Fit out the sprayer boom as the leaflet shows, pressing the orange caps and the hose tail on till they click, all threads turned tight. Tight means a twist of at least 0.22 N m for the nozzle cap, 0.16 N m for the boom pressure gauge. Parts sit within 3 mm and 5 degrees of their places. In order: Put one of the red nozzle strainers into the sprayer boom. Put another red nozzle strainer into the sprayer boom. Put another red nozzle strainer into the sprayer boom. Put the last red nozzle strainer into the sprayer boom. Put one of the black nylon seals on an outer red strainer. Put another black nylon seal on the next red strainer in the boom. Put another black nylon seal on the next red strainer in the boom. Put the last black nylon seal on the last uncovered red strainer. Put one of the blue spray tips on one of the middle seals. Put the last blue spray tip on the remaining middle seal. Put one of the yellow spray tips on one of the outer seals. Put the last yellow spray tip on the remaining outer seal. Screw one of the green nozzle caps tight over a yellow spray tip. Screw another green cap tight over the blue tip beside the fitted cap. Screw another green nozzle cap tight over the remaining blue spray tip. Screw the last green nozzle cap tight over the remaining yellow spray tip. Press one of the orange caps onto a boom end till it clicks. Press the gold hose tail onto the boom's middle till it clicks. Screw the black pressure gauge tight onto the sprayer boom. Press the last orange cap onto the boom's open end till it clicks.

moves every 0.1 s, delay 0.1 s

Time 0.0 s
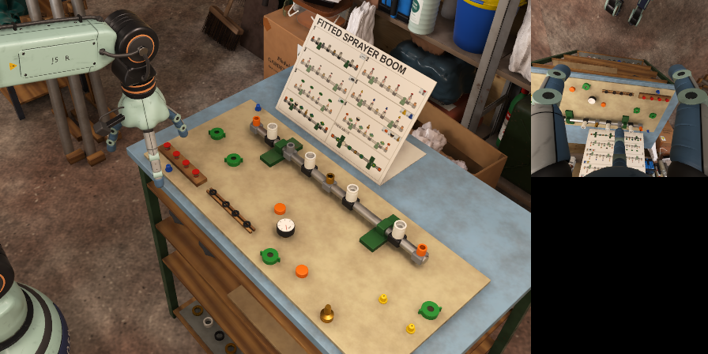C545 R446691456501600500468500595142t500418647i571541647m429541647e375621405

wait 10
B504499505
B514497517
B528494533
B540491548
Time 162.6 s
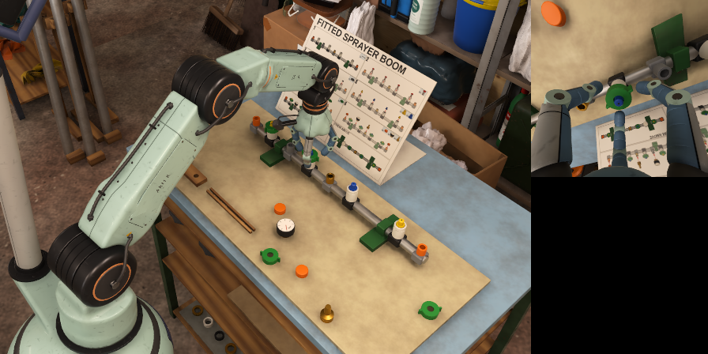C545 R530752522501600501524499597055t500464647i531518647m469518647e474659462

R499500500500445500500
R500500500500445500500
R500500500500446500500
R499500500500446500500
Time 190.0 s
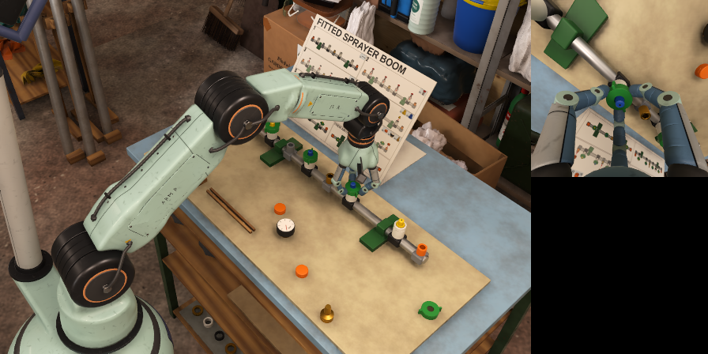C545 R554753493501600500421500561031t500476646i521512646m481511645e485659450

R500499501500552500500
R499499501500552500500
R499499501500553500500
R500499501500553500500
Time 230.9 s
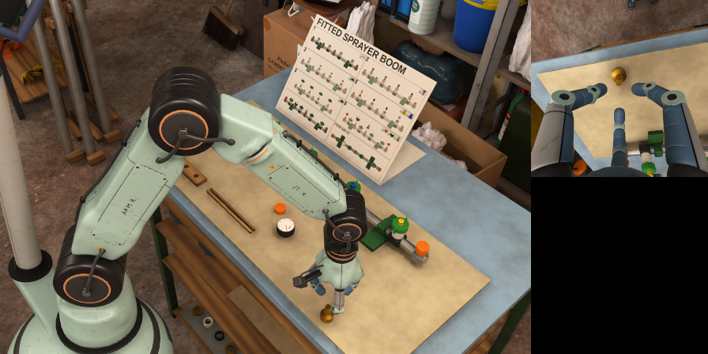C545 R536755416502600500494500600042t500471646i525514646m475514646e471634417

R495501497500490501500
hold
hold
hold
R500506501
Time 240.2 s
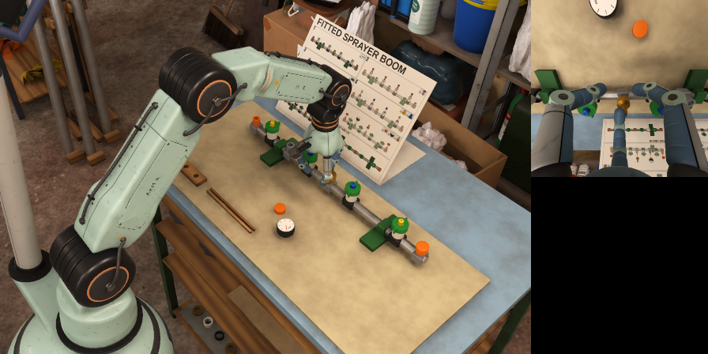C545 R532746495501600501481499598047t500468646i527516646m473516646e471644446

R465519458
R471519465i501501500
R479516474
R487512484
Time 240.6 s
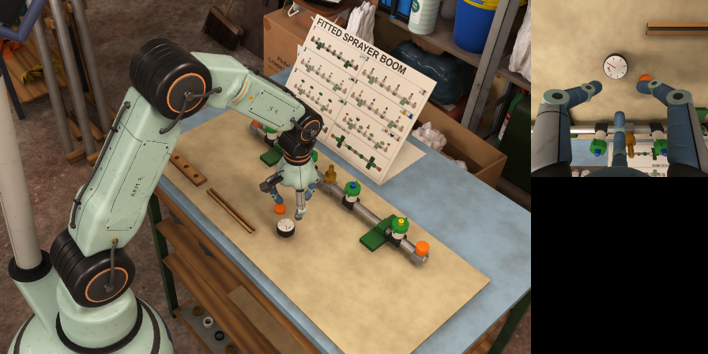C545 R517753478501600501481499598058t500463646i532518647m468518646e463635438

R492507491
R497503497
hold
hold
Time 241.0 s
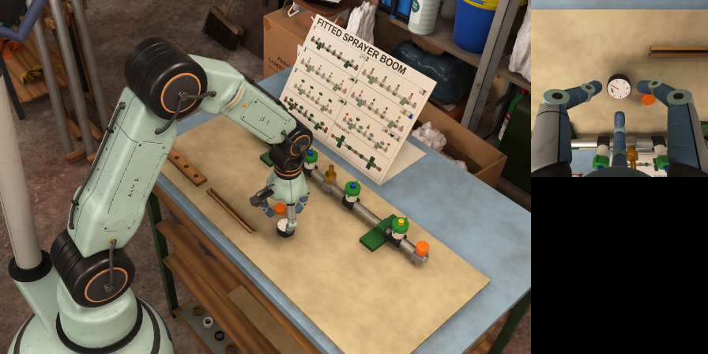C545 R513757473501600501481500598058t500463646i532518647m468518646e462634436

R500500500
R500501500
R500505500
R500509500
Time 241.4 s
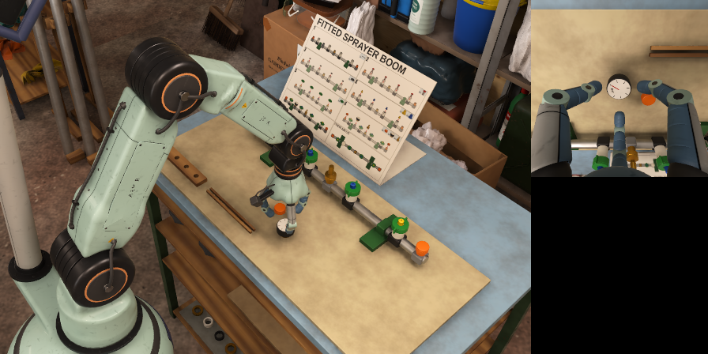C545 R513757473501600500481500598058t500463646i532518647m468518646e462634436

R500510500
R500510500
R500511500
R500510500t500504500i496498500m504498500
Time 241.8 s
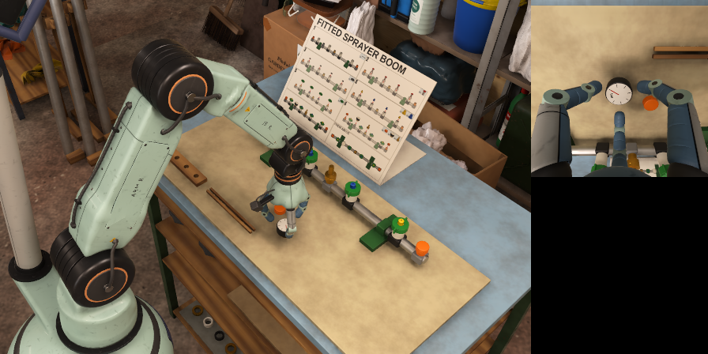C545 R513762473501600500481500598058t500463646i532518647m468518646e464636438

R500508500
R500505500t500504500i496498500m504498500
R500502500t500504500i496498500m504498500
Rt500504500i496498500m504498500
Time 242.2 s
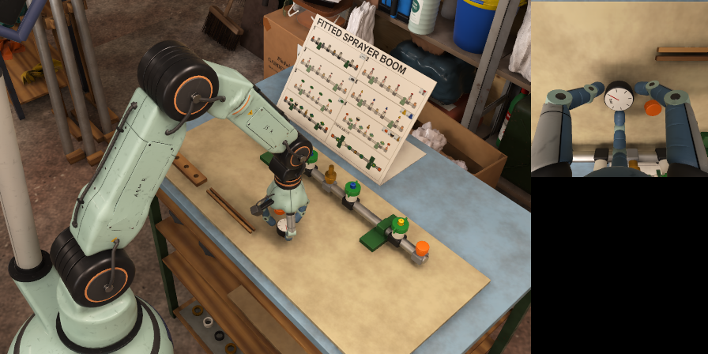C545 R513765473501600500481500598049t500467646i528516647m472516646e466637439

Rt500504500i496498500m504498500
Rt500504500i496497500m503498500
Rt500504500i496497500m503498500
Rt500499500i500499500m504497500
R500499500t500503499i496497498m504497499
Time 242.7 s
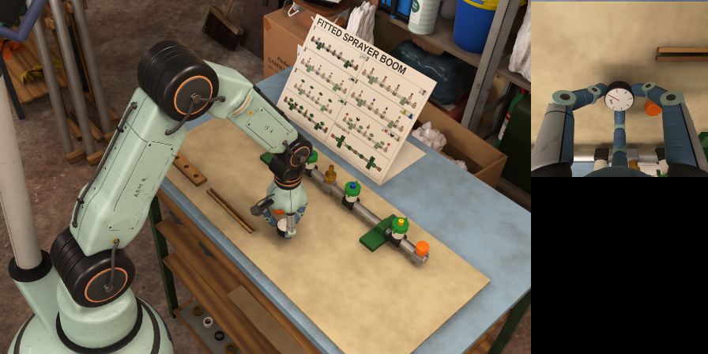C545 R513765473501600500481500598040t500472647i524514647m476514647e466637439

R500494501t500508497i489494495m509494496
R500488503500498500500t500511496i487493495m510494495
R501482514500490500500
R502477527500480500500m511494495
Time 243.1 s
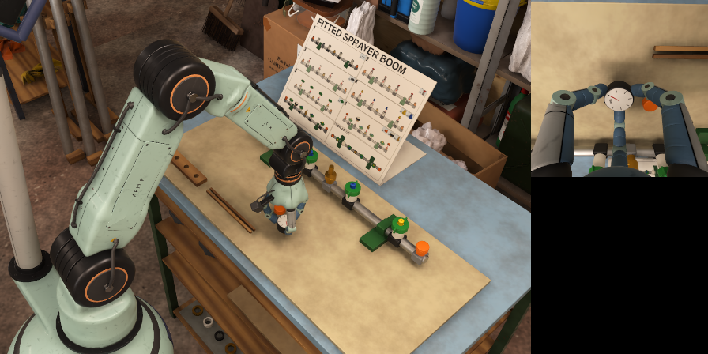C545 R513761474501600500478500598038t500472646i523513646m477513646e464636439

R503475539500469500500t500511496i487492494m513493494
R504475548500461500500t500513496i485491494m514492494
R504477552500458500500t500513495i484491493m514491493
R504479553500457500500
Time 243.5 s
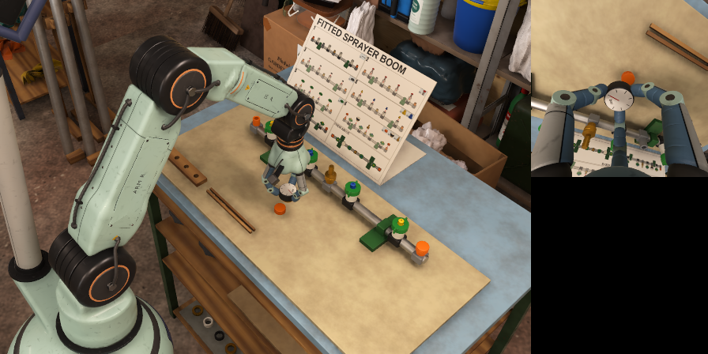C545 R514750492501600500435501576037t500473646i523513646m478513646e462637442

R504482554500457500500
R504486555501457500500
R504490557501457500500
R504496555501457500500
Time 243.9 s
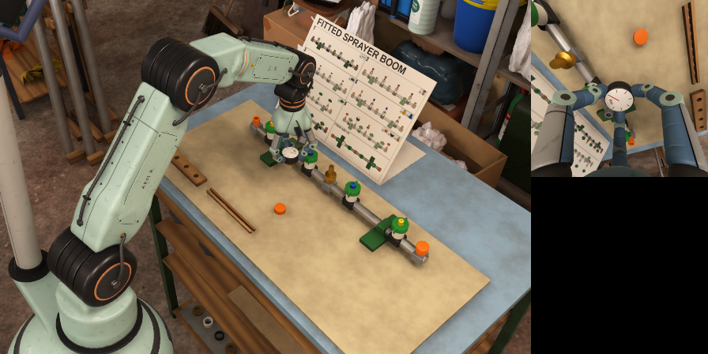C545 R516743516501600500402501520037t500473646i523514646m478513646e464644453

R503503545501457500500
R502507535501459500500
R501507522501466500500
R501506511501474500500
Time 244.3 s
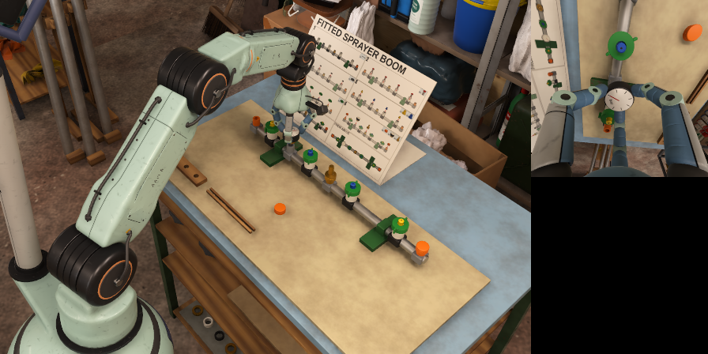C545 R517744534501600500409500459037t500473646i523514646m478513646e468657466

R501503503501486500500
Ri485490493
R500500500
R500500500500500499500
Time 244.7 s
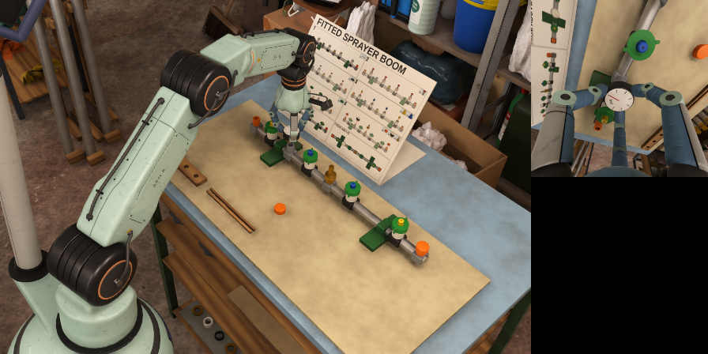C545 R517745536500600501418501443037t500473646i523513646m478513646e468659468

hold
R500500500500500500500
R500501500
R500506500
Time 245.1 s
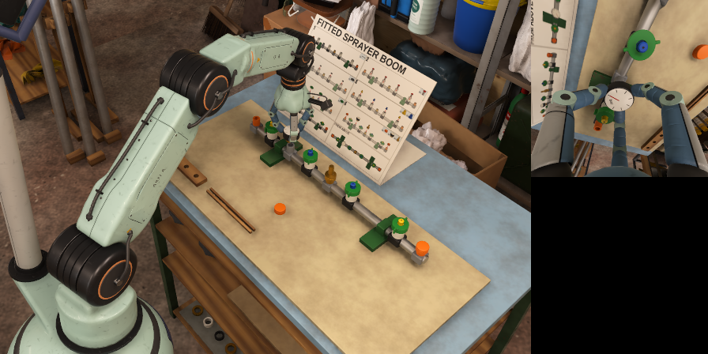C545 R517746536501600500418501443037t500473646i523513646m478513646e468659468

R499511500
R499512500
R500511500
R500508500
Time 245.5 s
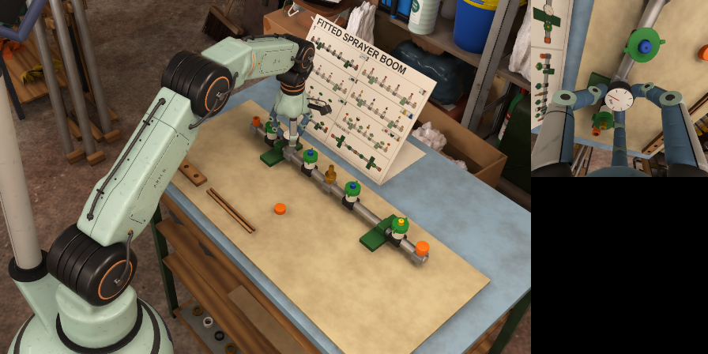C545 R517750536501600500418501443037t500473646i523513646m478513646e469660468

R500505500
hold
hold
R500502500500511500500
R500502500500525500500
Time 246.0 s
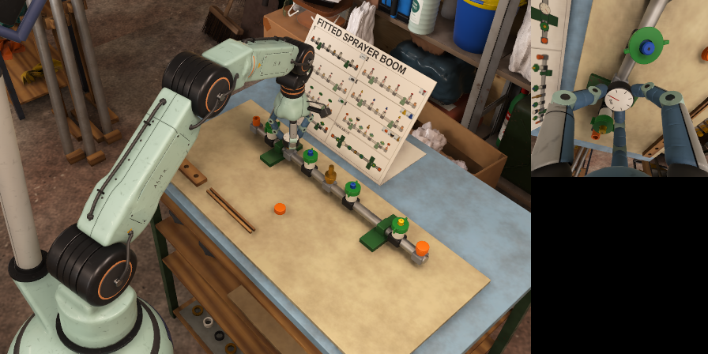C545 R517751536501600501418501443037t500473646i523513646m478513646e469661469

R500502500500539500500
R500502500500548501500
R500502500500552501500
R500502500500554500500
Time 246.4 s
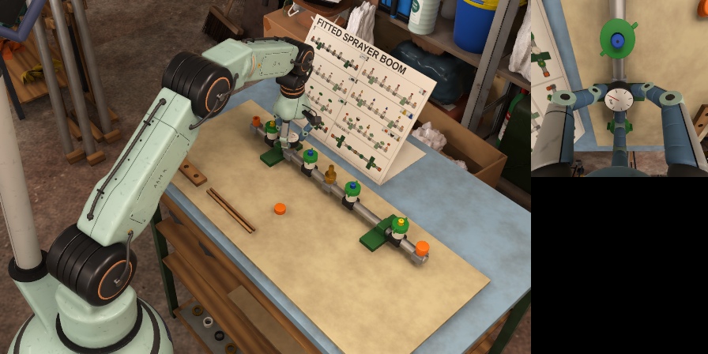C545 R517751536501600501400501493037t500473646i523513646m478513646e469661469

R500502500500555500500
R500502500500555500500
R500502500500554501500
R500502500500554501500
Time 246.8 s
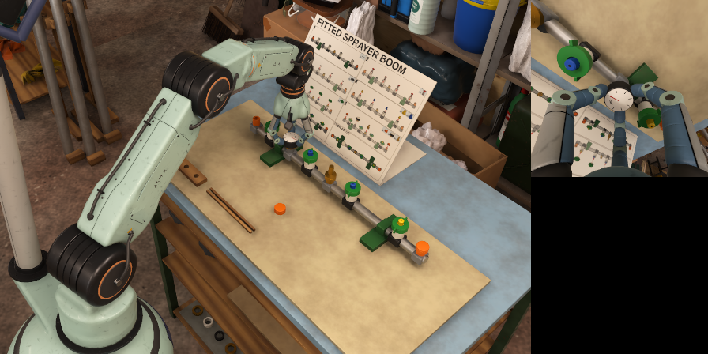C545 R517752536502600501426501567037t500473646i523513646m478513646e469661469

R500502500500554500500
R500502500500554500500
R500502500500554501500
R500502500500554501500
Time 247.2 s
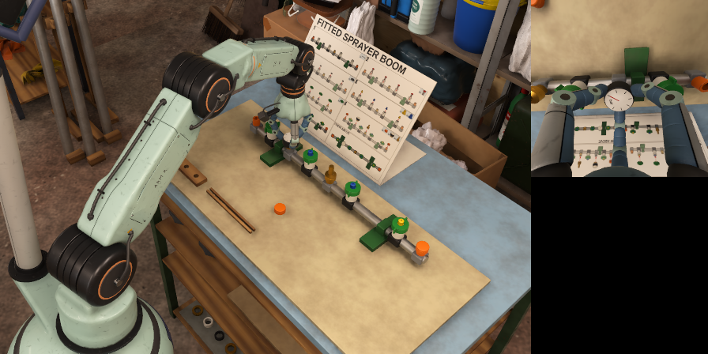C545 R517752536501600501497499600037t500473646i523513646m478513646e469661469

R500502500500554500500
R500502500500554500500
R500502500500554500500
R500502500500554500500
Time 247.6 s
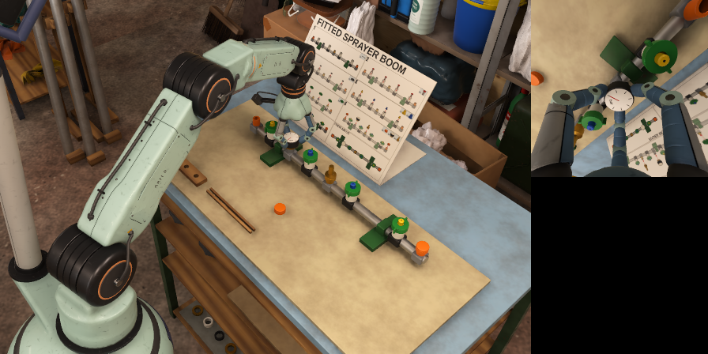C545 R517752536501600501570499572037t500473646i523513646m478513646e469661469

R500502500500554500500i485490493m513490494
R500502500500554500500
R500502500500553500500
R500502500500554500500
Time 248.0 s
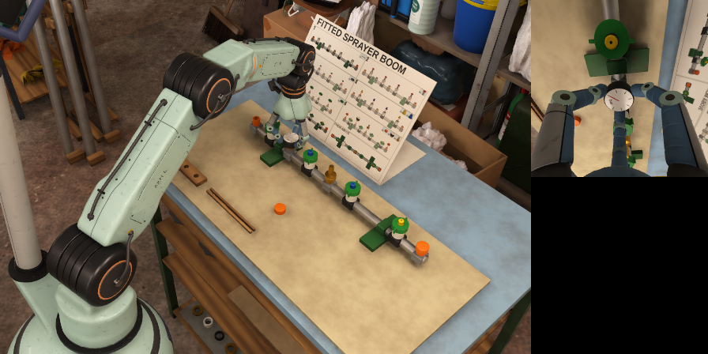C545 R517752536501600500600499499037t500473646i523513646m478513646e469661469

R500502500500555500500
R500502500500554500500
R500502500500554500500
R500502500500554500500
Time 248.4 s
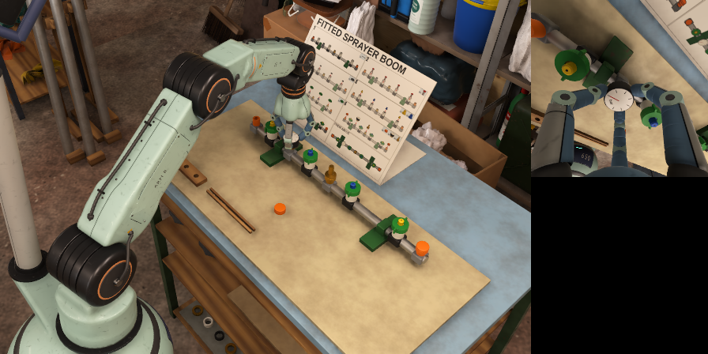C545 R517752536501600501569500427037t500473646i523513646m478513646e469661469

R500502500500554500500
R500502500500553500500
R500502500500544500500
R500502500499532500500t500510497i489493496m510492496
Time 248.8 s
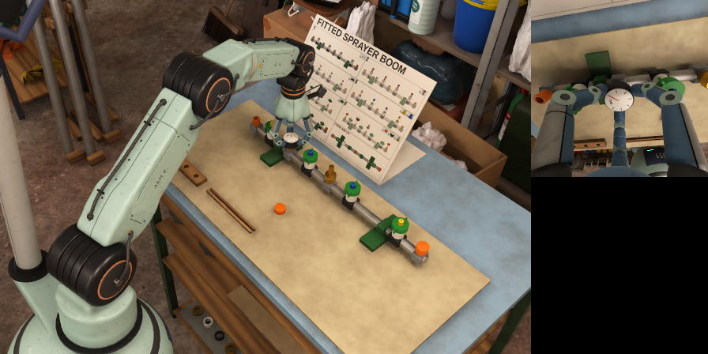C545 R517752536501600501496501400037t500473646i523513646m478513646e469661469

R500501500499517500500t500503499i496497499m504497499
R500501500500505500500t500499500i501501500m499501500
R500501500500498500500t500497500i503502500m497502500
R500501500500493500500t500496500i504502500m496502500
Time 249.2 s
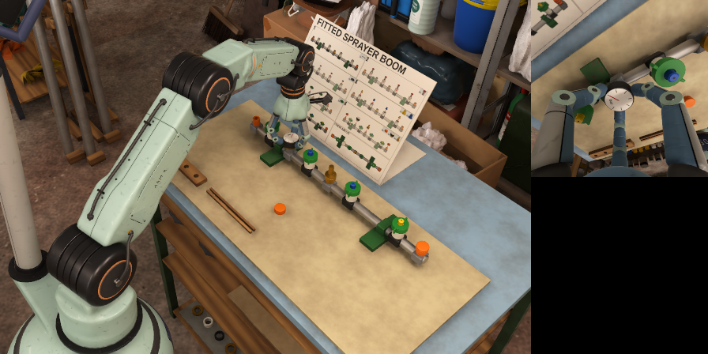C545 R517752536501600501468501405039t500471646i524513646m477514646e469661469

R500501500500485500500
R500500500500475500500i503502500m497502500
R501499500500463500500t500499500m497501500
R501500500500453500500t500499500
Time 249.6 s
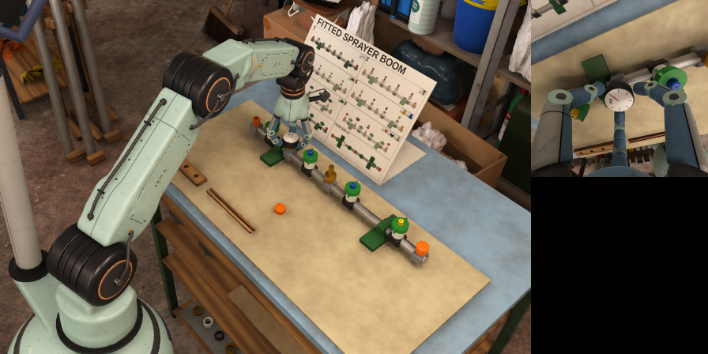C545 R517752536501600501490501401048t500468646i528516646m473516646e469661469

R500500500500449500500i501501500
R500500500500448500500t500499500m499501500
R500500500500447500500
R501500500500449500500
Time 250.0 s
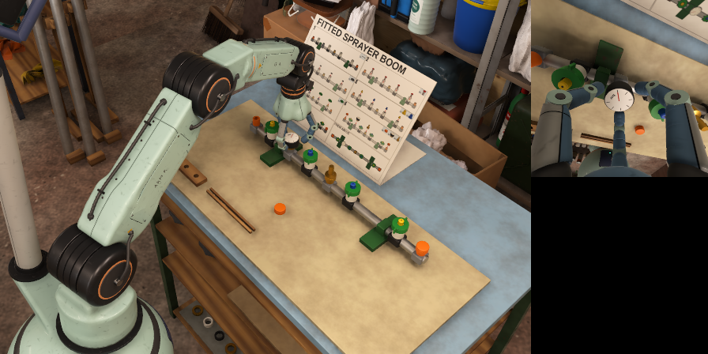C545 R517752536501600501560500420051t500467646i529517646m471517646e469661469

R501500500500448500500
R500500500500447500500
R500500500500448500500
R500500501500448500500
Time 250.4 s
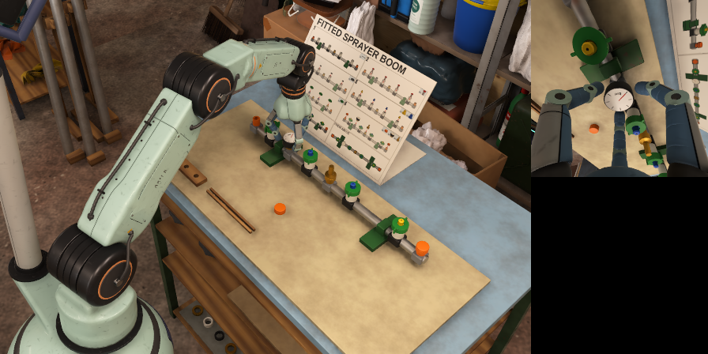C545 R517752536501600501599499486052t500466646i529517646m471517646e469661469

R500500501500449500500
R500500500499448500500
R500500500499448500500
R500500501500450500500
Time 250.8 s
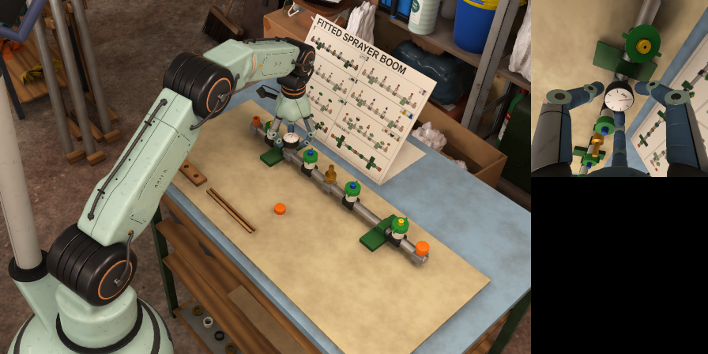C545 R518752536501600500580499560052t500466646i529517646m471517646e469661469

R500500501500457500500
R500500500500467500500t500504500i496498500m503498500
R500501500500482500500
R500500500500494500500t500504500i496498500m503498500
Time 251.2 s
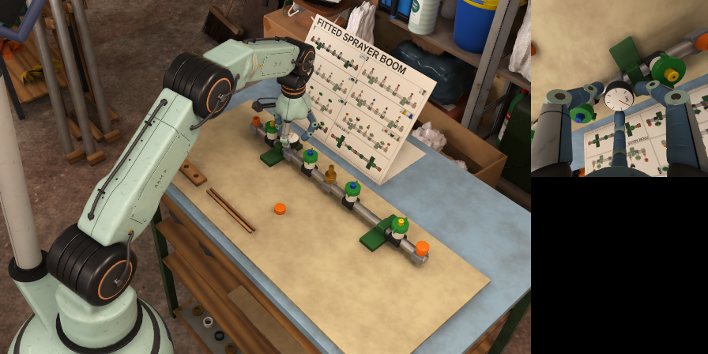C545 R518752536501600500528499596051t500467646i529517646m471517646e469662469

Rt500504500i496497500m503498500
Rt500504500i496497500m503498500
Rt500499500i496497500m503498500
Ri501500500m503498501
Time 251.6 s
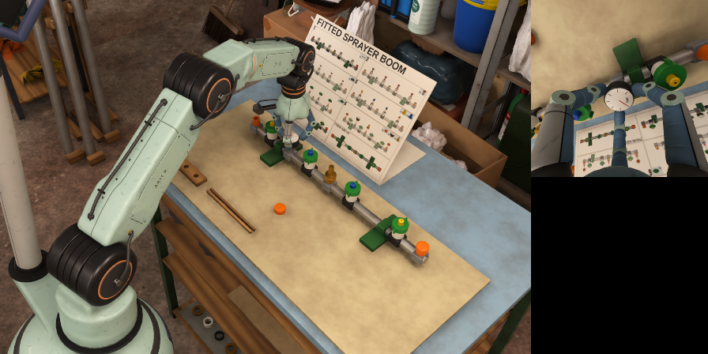C545 R517752536501600500523499597042t500471647i524514647m475515646e469661469

Rm503498501
Rt500501500i498499499m501500500
Rt500506498i491495497m506497497
Rt500511496i485492494m512493494
Rt500514495i482490492m516491492
R500500500500502500500
R500500500500512500500t500512496
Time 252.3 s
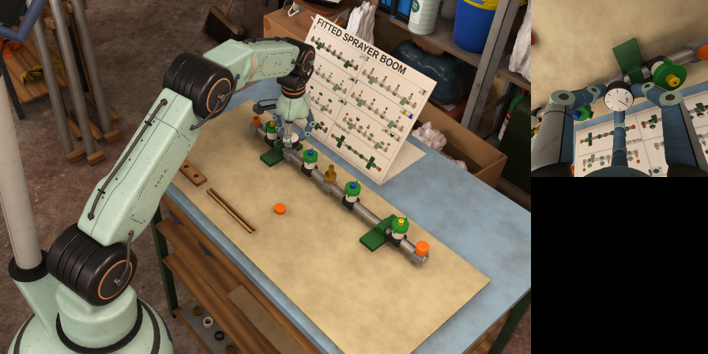C545 R517752536501600500523499597038t500472646i523513646m478513646e469662469

R500500500500524500500
R500500499500538500500
R500500499500548500500
R500500499500552500500
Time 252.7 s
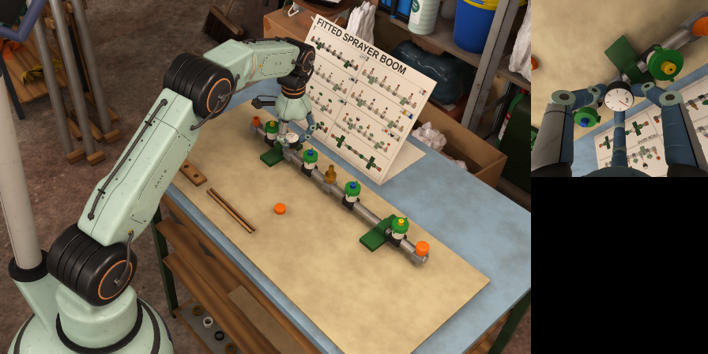C545 R518752536501600500555499583037t500472646i523513646m478513646e469662469

R500500499500554500500
R500500499500554500500
R500500499500553500500
R500500500500554500500
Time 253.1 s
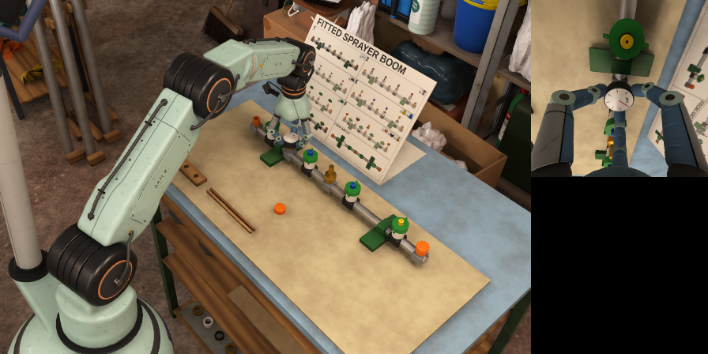C545 R518752536501600500598499519037t500472646i523513646m478513646e469661469

R499500500500554500500
R499500500500553500500
R499500500500553500500
R499500500500554500500
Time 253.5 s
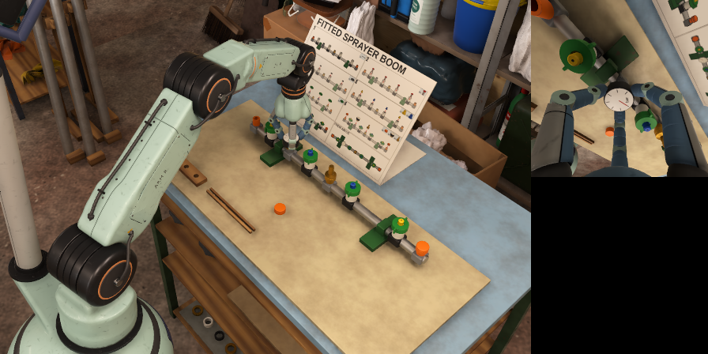C545 R517752536501600500582500442037t500472646i523513646m478513646e469661469

R499500500500554500500
R500500500500554500500
R500500500500552500500i482491492
R500500500500543500500
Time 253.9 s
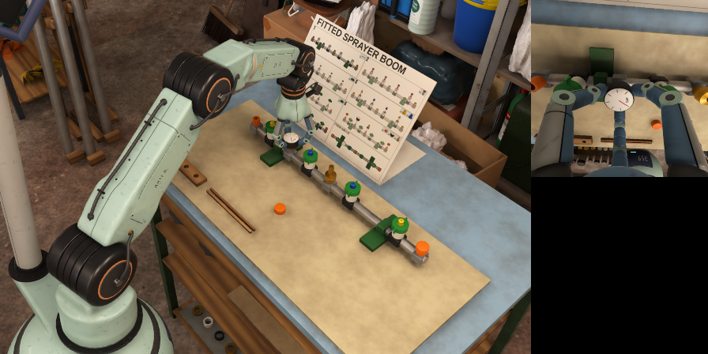C545 R517752536501600501515501401037t500472646i523513646m478513646e469661469

R500500500500531500500
R500500500500517500500
hold
hold
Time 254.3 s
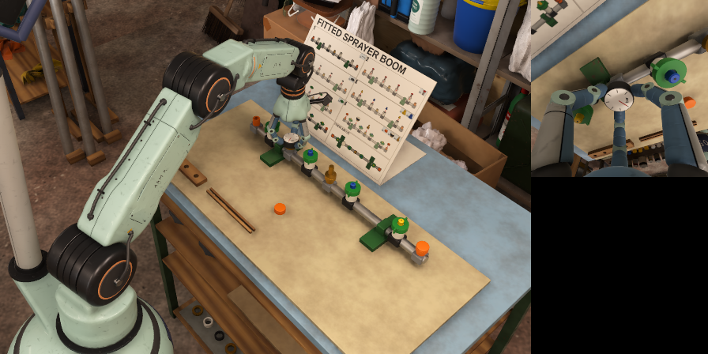C545 R517752536501600501467501406037t500472646i523513646m478513646e469661469

R500500500499499500500t500509497i486493494m511493495
R500500500499498500500t500503499i495498499m504498499
R500500500500497500500t500499500i501500500m499501500
R500500500500494500500t500497500i503501500m498502500
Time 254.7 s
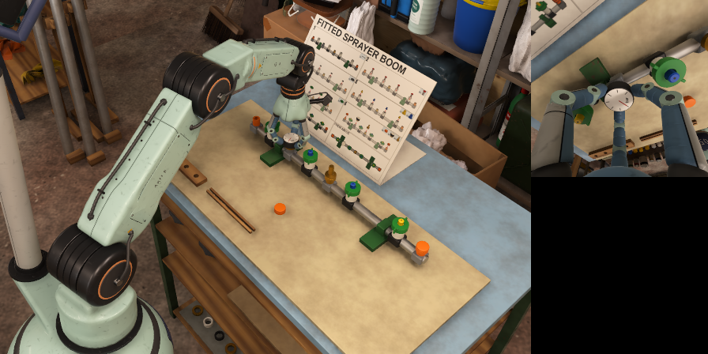C545 R517752536501600500468500405038t500472646i523514646m477513646e469661469

R500500500500485500500t500496500i504502500m497502500
R500500500500474500500
R500500500500462500500t500499500i504502500m496502500
R501500500500453500500t500499500
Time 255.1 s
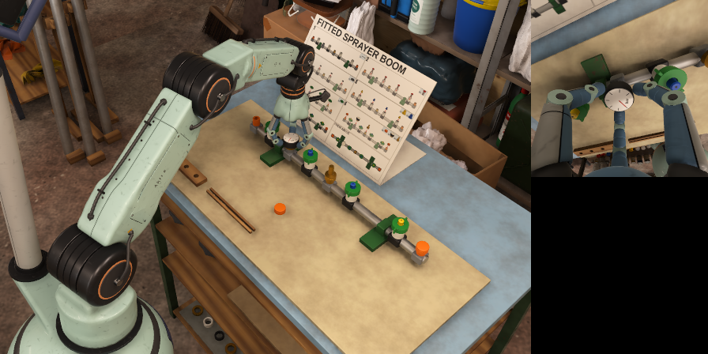C545 R517752536501600500490500400046t500468646i527515647m474515646e469661469

R501500500500449500500
R501500500500448500500m498501500
R500500500500448500500
R500500500500448500500
